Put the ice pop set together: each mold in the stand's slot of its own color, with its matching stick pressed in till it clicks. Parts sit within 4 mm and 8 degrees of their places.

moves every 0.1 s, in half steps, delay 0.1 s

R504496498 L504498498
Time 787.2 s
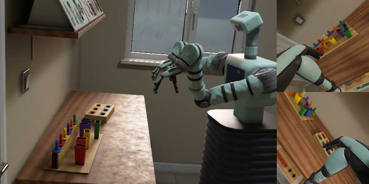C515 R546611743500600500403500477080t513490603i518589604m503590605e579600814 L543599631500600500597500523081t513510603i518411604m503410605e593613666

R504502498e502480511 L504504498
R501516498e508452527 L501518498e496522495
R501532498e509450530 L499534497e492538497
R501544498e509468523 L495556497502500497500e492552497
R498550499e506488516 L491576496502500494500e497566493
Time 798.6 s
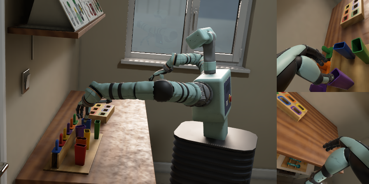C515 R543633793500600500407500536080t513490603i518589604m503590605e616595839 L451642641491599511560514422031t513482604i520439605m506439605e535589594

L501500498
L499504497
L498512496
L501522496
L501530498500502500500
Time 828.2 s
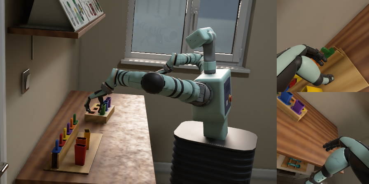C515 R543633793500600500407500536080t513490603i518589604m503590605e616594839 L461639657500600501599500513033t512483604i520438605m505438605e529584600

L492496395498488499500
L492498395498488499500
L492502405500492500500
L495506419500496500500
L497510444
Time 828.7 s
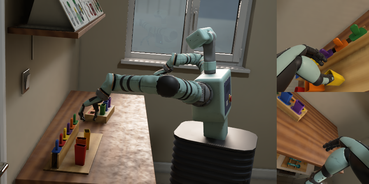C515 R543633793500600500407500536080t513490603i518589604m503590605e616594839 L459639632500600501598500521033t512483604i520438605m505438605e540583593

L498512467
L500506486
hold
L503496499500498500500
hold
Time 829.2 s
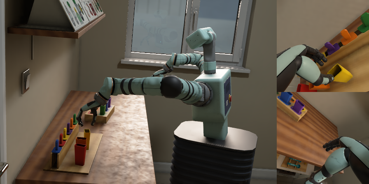C515 R543633793500600500407500536080t513490603i518589604m503590605e616594839 L458642626500600500598500522033t512483604i520438605m505438605e543583591

hold
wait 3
L502498504
hold
hold
L503496499
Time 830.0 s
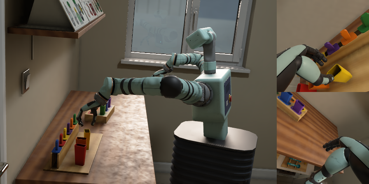C515 R543633793500600500407500536080t513490603i518589604m503590605e616594839 L458642626500600500597500523033t512483604i520438605m505438605e543584591

hold
L503504499
L502516501
L503528502
L503538499
L503536499
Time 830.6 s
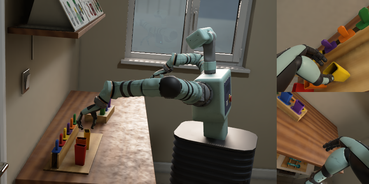C515 R543633793500600500407500536080t513490603i518589604m503590605e616594839 L458647626500600500597500523033t512483604i520438605m505438605e542584591

L503528499
L503516502t500494500i500505500m500506500
L503506499t500489500i500510500m500511500
L503500499t500494500i500506500m500506500
Lt501496499i500501500m500501499
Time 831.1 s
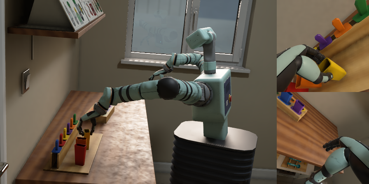C515 R543633793500600500407500536080t513490603i518589604m503590605e616594839 L458653626500600500597500523022t512479605i520444605m505444606e541585592

Lt501489497i499502499m500503498
Lt502484495i499505498m500506497
Lt501486496i499506498m500507497
L502488501t501486496i499508498m500508497
L502474501
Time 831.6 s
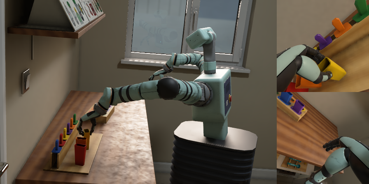C515 R543633793500600500407500536080t513490603i518589604m503590605e616594839 L458653626500600500597500523020t513476604i520443605m505444605e541585592

L503462514
L504452537
L502450564499502502500
L501460588e458494530
L502468600500504500500
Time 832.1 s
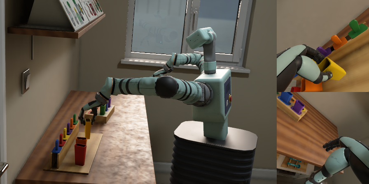C515 R543633793500600500407500536080t513490603i518589604m503590605e616594839 L458642639500600500598500522020t513476604i520444605m506444605e536584595

L501474605500506500500
L503480606500506500500
L504480604500506500500
L504480604500508500500e447492563
L502482603500510500500e451488568
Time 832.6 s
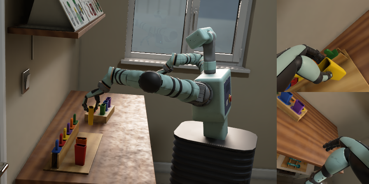C515 R543633793500600500407500536080t513490603i518589604m503590605e616595839 L458637669500600500599500516020t513476604i520444605m506444605e521583609

L503482606502512501500
L503480606502512501500
L502482603501510498500
L502482603502510501500
L502482603502512501500
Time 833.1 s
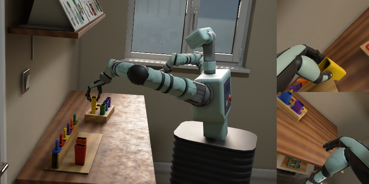C515 R543633793500600500407500536080t513490603i518589604m503590605e616594839 L457633695501600500600499507020t513476604i520444605m506444605e511581626

L502482603502512501500
L503482602502512501500
L503482602502512501500
L502482603502510501500
L502482603502510501500
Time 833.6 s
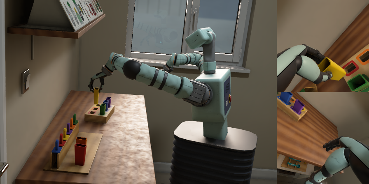C515 R543633793500600500407500536080t513490603i518589604m503590605e616594839 L457628728501600500600499495020t513476604i520444605m506444605e505581655

L502484603502508501500
L501488602501508503500
L502500600501508503500
L501516598
L500538578503504502500
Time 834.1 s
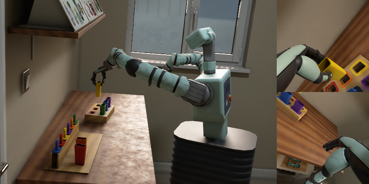C515 R543633793500600500407500536080t513490603i518589604m503590605e616594839 L457628754501600499599498488020t513476604i520444605m506444605e508584679

L501558549
L500558522
L498544503
L501526496
hold
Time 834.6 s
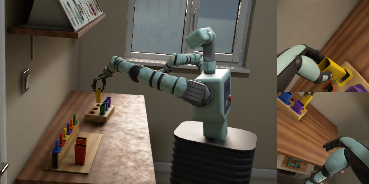C515 R543633793500600500407500536080t513490603i518589604m503590605e616594839 L456641765501600500599499487020t513476604i520444605m506444605e512594693

hold
hold
hold
L501498496
L500498493e503496502
L501496491
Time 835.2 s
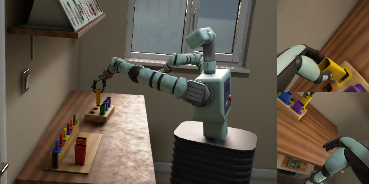C515 R543633793500600500407500536080t513490603i518589604m503590605e616594839 L456642765500600501599500487020t513476604i520444605m506444605e512595692

hold
hold
L502498497
hold
L502502497500502500500
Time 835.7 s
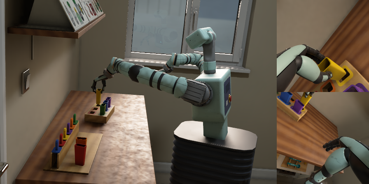C515 R543633793500600500407500536080t513490603i518589604m503590605e616594839 L456642764500600501599500487020t513476604i520444605m506444605e511594692

L505508496
L505508496502502501500
L503506495503504502500t500485496i500507498
L503508495
L501510496
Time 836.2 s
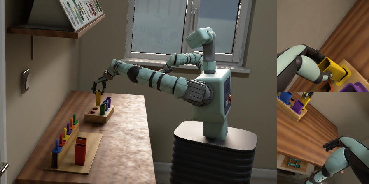C515 R543633793500600500407500536080t513490603i518589604m503590605e616594839 L457645764499600502599501484020t512476604i520444605m506444605e510595690

L502516497
L502520497
L502522497
L502522497
L502516497
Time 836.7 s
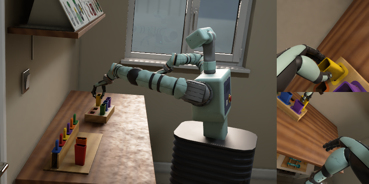C515 R543633793500600500407500536080t513490603i518589604m503590605e616594839 L457651764500600502599501484020t512476604i521444605m506444605e510599690

L502508497
L502502497
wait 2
Lt501491498i499504499m499505499
L502494497t500498500i500501500m500501500
Lt500501500i500499500m500499500
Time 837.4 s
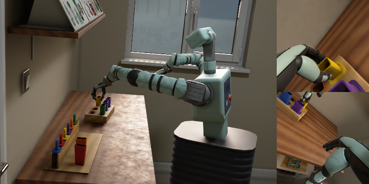C515 R543633793500600500407500536080t513490603i518589604m503590605e616594839 L457653764500600502599501484020t512477604i520444605m506444605e510600691

L502492497t500501500i500498500m500499500
L502480497t500501500i500498500m500498500
L503468492t500502500i500497500m500497500
L502456475500498500500t501505500i500496500m500496500
L502448455500496500500
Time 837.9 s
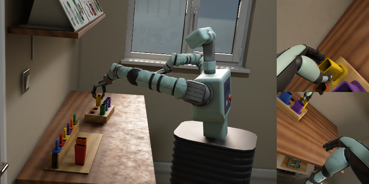C515 R543633793500600500407500536080t513490603i518589604m503590605e616594839 L457649764499600502599501484026t511479605i521441605m506441605e510598690

L501456428500490500500
L499472405498482499500e480462423
L499484395498478499500
L500490393499474497500
L501494392499472497500
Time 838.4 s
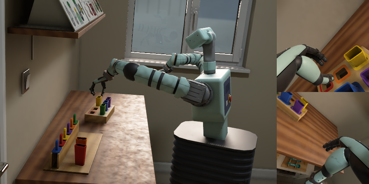C515 R543633793500600500407500536080t513490603i518589604m503590605e616594839 L457640741498600502600502499033t512484605i520438605m506438606e504586666

L501496392498474499500
L500496393498474499500
L498496392499472497500
L498496392499472497500
L501496392498472499500
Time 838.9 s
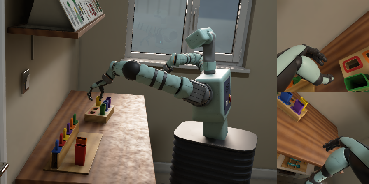C515 R543633793500600500407500536080t513490603i518589604m503590605e616594839 L457640715499600502598501522033t512484605i520438605m506438606e505582648

L500496393498472499500
L500496393497474498500
L500498393497474498500
L500498393498472499500
L500496393500472500500
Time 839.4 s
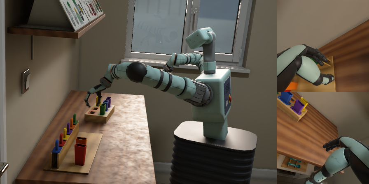C515 R543633793500600500407500536080t513490603i518589604m503590605e616594839 L457639683499600501588501548033t512484605i520438605m506438606e512579625

L500496393498472499500
L502498395499472497500
L500496396498474499500e532496454
L499496395498474499500
L502496395498474499500
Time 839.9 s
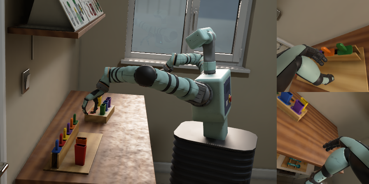C515 R543633793500600500407500536080t513490603i518589604m503590605e616594839 L457639656499600501574500567033t512484605i520438605m506438606e520579613

L500496396498474499500
L500496396500472500500
L500496396499472502500
L502496397497474501500
L502496397498474499500
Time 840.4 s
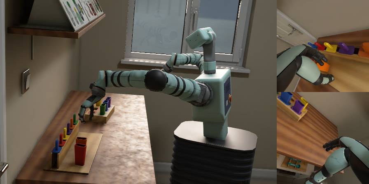C515 R543633793500600500407500536080t513490603i518589604m503590605e616594839 L457639624499600501553500585033t512484605i520438605m506438606e531581600

L500496396498474499500
L499498398498474499500
L501500399499476502500
L501502409499480502500
L503504425499486502500
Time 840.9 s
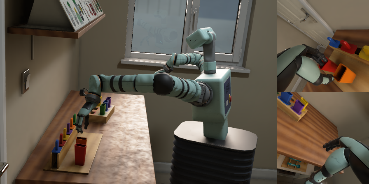C515 R543633793500600500407500536080t513490603i518589604m503590605e616594839 L457639598500600501532499595033t512484605i520438605m506438606e536583596

L502510448497492501500
L501510470
L501506488
hold
L504496501
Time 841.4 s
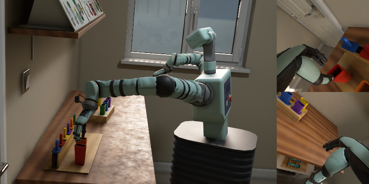C515 R543633793500600500407500536080t513490603i518589604m503590605e616594839 L457642585500600500525500597033t512484605i520438605m506438606e537584595

hold
L503498502
L503510502
L503524502
L502532501
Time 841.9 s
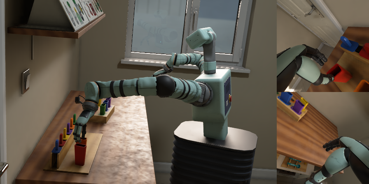C515 R543633793500600500407500536080t513490603i518589604m503590605e616594839 L458643585500600500526500597033t512484605i520438605m506438606e537584595

L502536501502500501500
L502530501
L503520499t500496500i500502500m500503500
L504510501t500490500i500507500m500509500
L503502502i500509501
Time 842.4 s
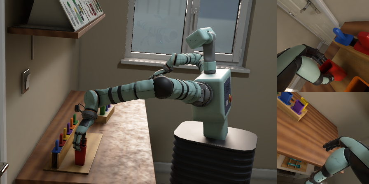C515 R543633793500600500407500536080t513490603i518589604m503590605e616594839 L458653585500600500525500597032t512483605i520438605m506438605e535586595

Lt501495499i499502500m500502499
L503498499t501490497i499503499m499504498
Lt502483495i499505498m499506497
Lt501485495i499506498m500507497
Lt501485496i499508498m500509497
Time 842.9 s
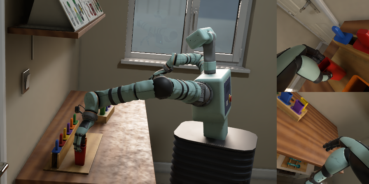C515 R543633793500600500407500536080t513490603i518589604m503590605e616594839 L458653585500600500526500597020t513476604i520443605m505443605e535586595

hold
L503496502
L504496505
L502496504
hold
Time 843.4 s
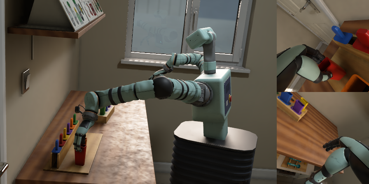C515 R543633793500600500407500536080t513490603i518589604m503590605e616594839 L458653586500600500526500597020t513476604i520444605m505444605e535586595

hold
L503482499
L503466499
L502444501500504500500
L502424504500508500500
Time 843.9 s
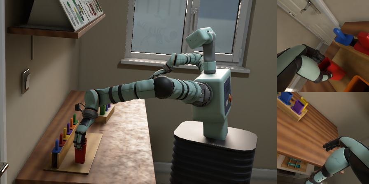C515 R543633793500600500407500536080t513490603i518589604m503590605e616594839 L458649586500600500526500597020t513476604i520444605m505444605e537585595

L503410517500516500500
L504408534500524500500
L502430562498526499500
L499456587498528499500
L499478601500530500500
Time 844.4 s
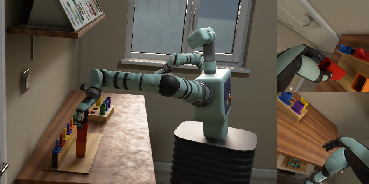C515 R543633793500600500407500536080t513490603i518589604m503590605e616594839 L458629594500600500542500591020t513476604i520444605m505444605e540582593

L498492605502530501500e480488518
L500502604502528501500
L501506605500528500500
L501508605501528498500t500484495i499507498m500507497
L500506604501530498500
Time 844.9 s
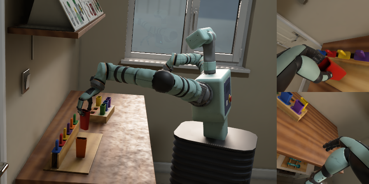C515 R543633793500600500407500536080t513490603i518589604m503590605e616595839 L456628622499600500566501576020t513476604i520444605m505444605e535580598

L500506604502530501500
L500506607502528501500
L500508604503528499500
L500508604503530499500e463492547
L501506602500530500500
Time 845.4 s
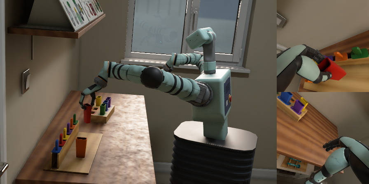C515 R543633793500600500407500536080t513490603i518589604m503590605e616595839 L455631655500600500585500552020t511476604i520444605m506443605e522578610

L501506602502530501500
L500506604502528501500
L500506604502528501500
L500508604502530501500
L499508601502530501500
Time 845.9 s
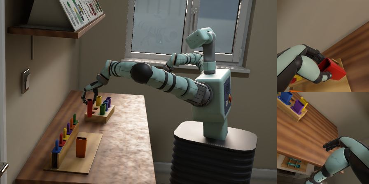C515 R543633793500600500407500536080t513490603i518589604m503590605e616595839 L454633681500600500596500529020t511476604i520444605m506443605e514578623

L499506601502530501500
L499506601502530501500t503485495
L499508601502528501500
L499512601502528501500e482516577
L500514589502524501500
